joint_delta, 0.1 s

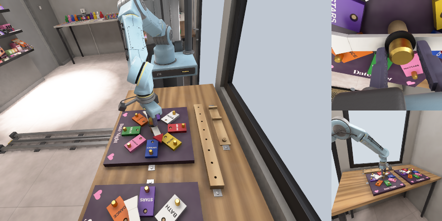R joints 19 58 25 72 -43 66 -130, 693 -65 65, 0 0 -100, 85 53 0, 38. Torso joints 511. Base. Camera 1169 35 471, -78 -6 -62, 1 99 -10

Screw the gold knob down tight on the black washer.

R508506514493483509417500
